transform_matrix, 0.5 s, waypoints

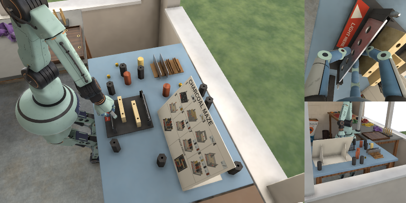R 247 -188 48, 20 3 -98, 98 2 20, 22, tips 0 -20 147, 16 9 146, -16 10 146. Base. Camera 321 -721 932, 14 53 -84, 97 -24 1
matrix: -0.025 0.979 0.200 0.247 0.999 0.020 0.028 -0.188 0.023 0.201 -0.979 0.048; gripper: 0.022; thumb: 0.000 -0.020 0.147; index: 0.016 0.009 0.146; middle: -0.016 0.010 0.146
base: 0.000 0.000 0.000

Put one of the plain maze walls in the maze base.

matrix: -0.017 0.980 0.200 0.247 1.000 0.012 0.027 -0.188 0.024 0.201 -0.979 0.066; gripper: 0.026; thumb: 0.000 -0.021 0.147; index: 0.018 0.010 0.146; middle: -0.018 0.010 0.147
base: 0.000 0.000 0.001
